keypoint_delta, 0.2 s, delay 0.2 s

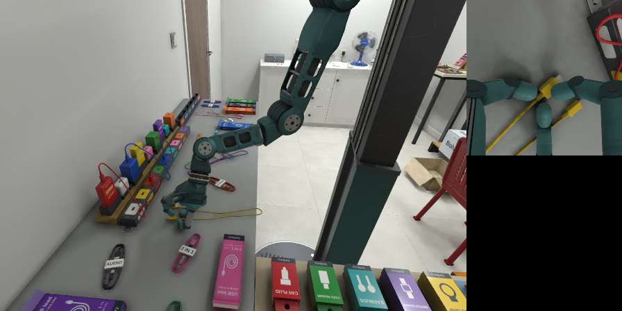R -172 573 547, -51 86 -1, -36 -20 91, 19, tips 0 -18 136, 15 9 137, -15 9 136. Base. Camera 580, 1 53 85, 100 -1 0

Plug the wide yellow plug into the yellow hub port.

R497504494510507508506502515t500501500i499499500m499501501 B500500500
